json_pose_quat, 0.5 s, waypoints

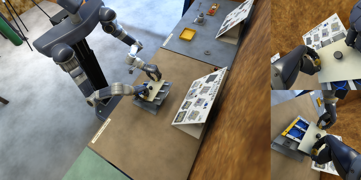R 538 -86 143, 50 0 -87, 10 99 6, 22, tips 15 29 125, 24 65 126, 7 67 125, -10 40 66, -21 39 59. L 539 84 144, 50 0 -87, -84 -23 -49, 22, tips 15 -26 125, 24 -63 126, 6 -63 126, -10 -40 66, -21 -39 60. Base. Camera 811 -484 1008, -35 41 -84, 84 53 -10
{"right": {"position": [0.538, -0.086, 0.143], "rotation": [0.258, 0.058, 0.964, 0.014], "gripper": 0.022, "thumb": [0.015, 0.029, 0.125], "index": [0.024, 0.065, 0.126], "middle": [0.007, 0.067, 0.125], "ring": [-0.010, 0.040, 0.066], "little": [-0.021, 0.039, 0.059]}, "left": {"position": [0.539, 0.084, 0.144], "rotation": [0.161, -0.757, 0.600, -0.203], "gripper": 0.022, "thumb": [0.015, -0.026, 0.125], "index": [0.024, -0.063, 0.126], "middle": [0.006, -0.063, 0.126], "ring": [-0.010, -0.040, 0.066], "little": [-0.021, -0.039, 0.060]}, "base": [0.000, 0.000, 0.000]}

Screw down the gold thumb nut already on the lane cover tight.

{"right": {"position": [0.539, -0.086, 0.143], "rotation": [0.253, 0.176, 0.950, 0.046], "gripper": 0.002, "thumb": [0.018, 0.056, 0.114], "index": [0.022, 0.051, 0.121], "middle": [0.006, 0.052, 0.119], "ring": [-0.010, 0.040, 0.060], "little": [-0.020, 0.039, 0.055]}, "left": {"position": [0.540, 0.084, 0.144], "rotation": [0.183, -0.678, 0.688, -0.182], "gripper": 0.002, "thumb": [0.017, -0.052, 0.116], "index": [0.022, -0.051, 0.121], "middle": [0.005, -0.050, 0.120], "ring": [-0.010, -0.040, 0.061], "little": [-0.020, -0.039, 0.056]}}
